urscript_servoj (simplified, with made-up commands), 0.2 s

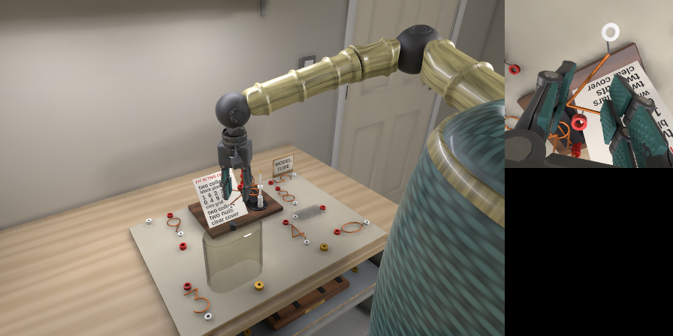R joints 106 11 74 101 -77 -75 -63, 638 180 148, -1 0 -100, 52 85 0, 40. Torso joints 677. Base. Camera -105 398 648, 82 -29 -49, -34 -94 -2
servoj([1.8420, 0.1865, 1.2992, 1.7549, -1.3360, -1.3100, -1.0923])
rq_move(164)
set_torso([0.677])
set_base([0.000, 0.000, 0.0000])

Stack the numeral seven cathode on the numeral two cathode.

servoj([1.8559, 0.2275, 1.3455, 1.7008, -1.3102, -1.3823, -1.4386])
rq_move(180)
set_base([0.000, 0.000, -0.0003])
